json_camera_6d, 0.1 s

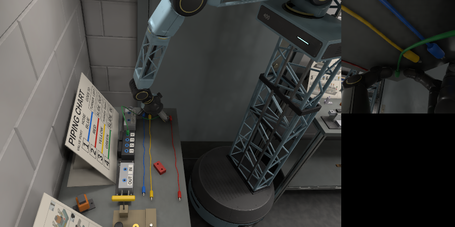R -52 9 1372, 31 43 85, -64 -57 52, 24, tips 0 -25 158, 30 125 157, 0 22 160, -30 125 157. Camera 955, 9 -72 -68
{"arm": {"position": [-0.052, 0.009, 1.372], "rotation": [-0.704, 0.703, -0.099, -0.640, -0.567, 0.519], "gripper": 0.024, "thumb": [0.000, -0.025, 0.158], "index": [0.030, 0.125, 0.157], "middle": [0.000, 0.022, 0.160], "ring": [-0.030, 0.125, 0.157]}}

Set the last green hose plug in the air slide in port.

{"arm": {"position": [-0.044, 0.006, 1.377], "rotation": [-0.706, 0.701, -0.103, -0.640, -0.568, 0.518], "gripper": 0.024, "thumb": [0.000, -0.024, 0.158], "index": [0.030, 0.126, 0.156], "middle": [0.000, 0.022, 0.160], "ring": [-0.030, 0.124, 0.157]}}
